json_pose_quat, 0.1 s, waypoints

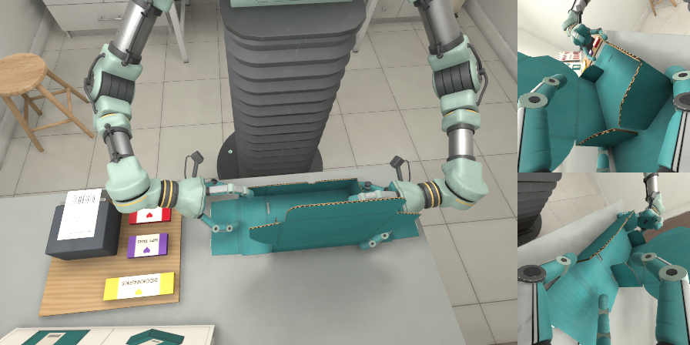R 453 -158 58, 1 88 -47, 87 23 44, 88, tips 0 -52 147, 45 26 147, -45 26 147. L 495 117 57, 2 -97 -26, -87 11 -48, 142, tips 0 95 138, 58 -34 149, -79 -47 140. Base. Camera 708 -139 697, -46 5 -89, 10 100 1
{"right": {"position": [0.453, -0.158, 0.058], "rotation": [0.256, -0.433, -0.740, -0.447], "gripper": 0.088, "thumb": [0.000, -0.052, 0.147], "index": [0.045, 0.026, 0.147], "middle": [-0.045, 0.026, 0.147]}, "left": {"position": [0.495, 0.117, 0.057], "rotation": [0.303, 0.404, -0.682, 0.529], "gripper": 0.142, "thumb": [0.000, 0.095, 0.138], "index": [0.058, -0.034, 0.149], "middle": [-0.079, -0.047, 0.140]}, "base": [0.000, 0.000, 0.000]}

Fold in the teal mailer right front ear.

{"right": {"position": [0.447, -0.144, 0.058], "rotation": [0.265, -0.417, -0.749, -0.442]}, "left": {"position": [0.495, 0.117, 0.054], "rotation": [0.300, 0.406, -0.680, 0.532], "gripper": 0.138, "thumb": [0.004, 0.081, 0.144], "middle": [-0.071, -0.028, 0.146]}}
